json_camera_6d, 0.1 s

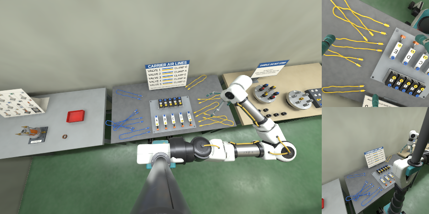R 428 -16 854, 1 36 93, -100 4 -1, 175, tips 0 -96 200, 83 48 200, -83 48 200. Base. Head -2 69. Camera 1137, -1 -36 -93
{"arm": {"position": [0.428, -0.016, 0.854], "rotation": [0.038, 0.931, -0.362, -0.999, 0.038, -0.007], "gripper": 0.175, "thumb": [0.000, -0.096, 0.200], "index": [0.083, 0.048, 0.200], "middle": [-0.083, 0.048, 0.200]}, "base": [0.000, 0.000, 0.000], "head": [-0.037, 1.200]}

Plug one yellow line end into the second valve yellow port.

{"arm": {"position": [0.429, -0.016, 0.854], "rotation": [0.038, 0.931, -0.362, -0.999, 0.038, -0.007], "gripper": 0.174, "thumb": [0.000, -0.093, 0.200], "index": [0.080, 0.046, 0.200], "middle": [-0.080, 0.046, 0.200]}, "base": [0.000, 0.000, 0.000], "head": [-0.037, 1.200]}
